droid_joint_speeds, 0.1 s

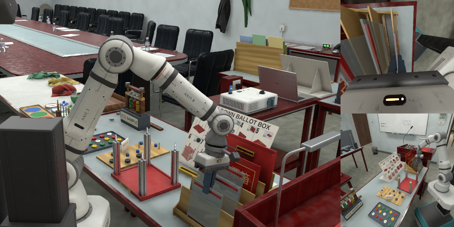R joints 86 21 108 -7 59 58, 67 -457 149, -11 14 -98, -63 76 17, 3. Torso joints 447. Base. Camera -964 -350 755, 95 1 -32, 2 -100 2

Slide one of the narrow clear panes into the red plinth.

[-0.02, -0.10, -0.12, 0.02, 0.22, -0.01, 1.00, 0.000, 0.000, 0.000, 0.00]
